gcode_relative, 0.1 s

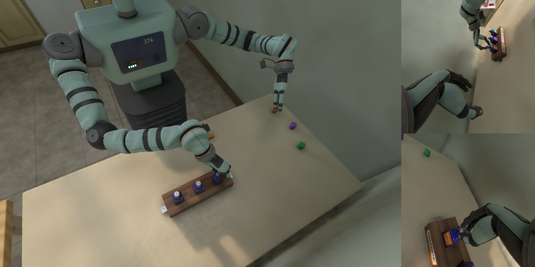R 566 76 104, 1 0 -100, 86 51 1, 7, tips 12 27 104, 20 46 104, 5 47 103. L 466 382 202, 39 3 -92, -65 71 -25, 44, tips 13 -11 105, 20 -67 106, 5 -68 105. Base. Camera 750 -101 724, -48 26 -83, 46 89 1

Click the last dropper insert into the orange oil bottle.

T1 G91 G1 X0.4 Y0.0 Z4.8 A0.0 B0.0 C0.5 S4.9
T1 M100 (thumb) -0.9 -6.0 1.0
T1 M100 (index) 0.1 3.0 0.0
T1 M100 (middle) 0.0 3.0 0.0
T2 G91 G1 X-4.6 Y8.5 Z-4.6 A0.4 B0.6 C2.4 S39.5
T2 M100 (thumb) 0.0 2.7 0.0
